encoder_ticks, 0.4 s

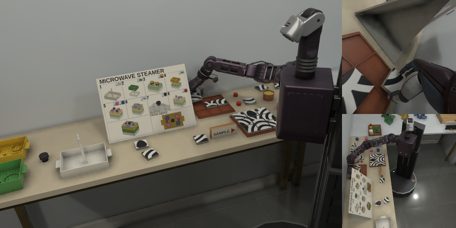R joints 44 58 -31 75 70 -68 -37, 552 -409 45, 4 -25 -97, 82 55 -11, 33, tips 13 9 105, 13 72 105, 5 37 53, -8 35 47, -18 35 43. Torso joints 619. Base. Camera 99 1070 853, 33 -80 -50, -94 -33 -8
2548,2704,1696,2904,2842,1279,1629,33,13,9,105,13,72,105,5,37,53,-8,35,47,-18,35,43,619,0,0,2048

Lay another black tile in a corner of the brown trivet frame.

2530,2697,1695,2892,2839,1302,1619,17,14,21,104,13,61,105,5,37,53,-8,35,47,-18,35,43,619,0,0,2048
